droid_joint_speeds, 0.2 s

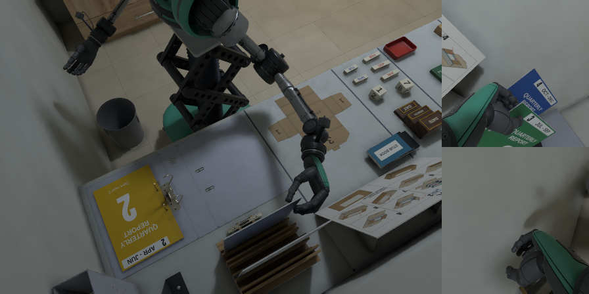R joints -12 43 -20 120 -22 -18 -164, 478 -159 914, 71 65 25, 56 -33 -76, 30, tips 15 24 124, 21 70 125, 4 70 125, -12 70 121, -27 72 109. L joints -30 22 85 93 97 -32 37, 155 793 1077, 99 13 0, 13 -99 3, 13, tips 15 -33 124, 21 -61 125, 4 -61 125, -12 -61 121, -27 -63 109. Torso joints 288. Base. Camera 406 918 1824, -22 -42 -88, -84 54 -5

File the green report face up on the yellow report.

[0.00, 0.00, 0.00, 0.00, 0.00, 0.00, 0.00, 0.68, 0.000, 0.000, 0.000, 0.000, 0.000, 0.000, 0.000, 0.000, 0.000, 0.000, 0.000, 0.000, 0.000, 0.000, 0.000, 0.26, 0.01, 0.03, -0.12, 0.23, -0.15, -0.59, 0.93, 0.002, -0.009, -0.003, 0.000, 0.007, -0.002, 0.000, 0.000, 0.000, 0.000, 0.008, 0.000, 0.000, 0.007, 0.000, 0.000, 0.000, 0.000, 0.00]
